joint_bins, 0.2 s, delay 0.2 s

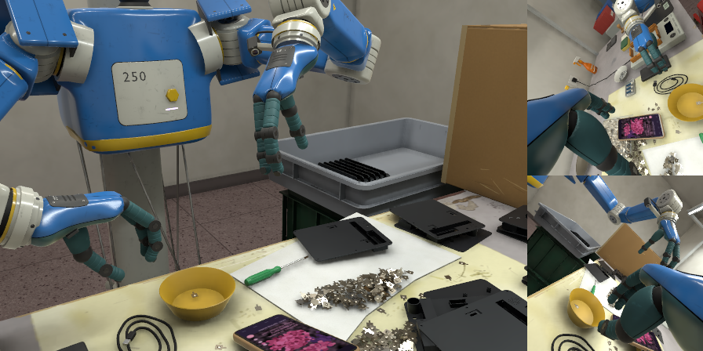R joints 43 45 -21 69 -65 86 104, 599 -191 857, -2 45 -89, -3 89 45, 29, tips 15 25 125, 21 68 125, 4 69 125. L joints 75 41 -49 91 70 -74 2, 641 16 981, 17 12 -98, -57 82 0, 96, tips 15 13 123, 21 -106 124, 4 -106 125. Torso joints 501. Base. Camera 1134 -313 1155, -81 48 -33, 51 86 0

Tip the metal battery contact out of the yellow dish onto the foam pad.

120 126 126 135 125 118 128 29 128 131 127 128 126 128 128 126 128 128 128 128 128 128 128 128 255 128 128 128 128 128 128 128 128 128 128 128 128 128
